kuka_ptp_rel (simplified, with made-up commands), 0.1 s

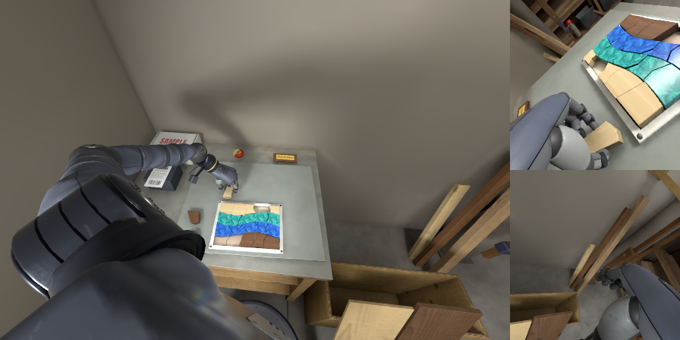R joints 52 73 -25 118 -109 90 -146, 487 -363 438, 0 0 -100, 100 0 0, 96, tips 15 -12 123, 21 106 124, 4 106 125, -13 107 122, -28 104 102. L joints 7 68 -37 77 117 -47 -87, 401 441 33, 0 0 -100, -50 87 0, 17, tips 15 -24 124, 15 -69 126, 6 -44 74, -10 -40 66, -21 -39 60. Torso joints 829. Head 40 50. Camera 109 49 736, 49 41 -77, 64 -77 0

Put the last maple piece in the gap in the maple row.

L: GRIP(0.5)
L: SET_thumb({thumb_x 0.4, thumb_y -7.4, thumb_z -1.8})
L: SET_index({index_x 0.9, index_y 7.4, index_z -2.1})
L: SET_middle({middle_x 0.0, middle_y 0.1, middle_z -1.5})
L: SET_ring({ring_x -0.2, ring_y -0.2, ring_z -2.0})
L: SET_little({little_x 0.1, little_y 0.0, little_z -1.6})
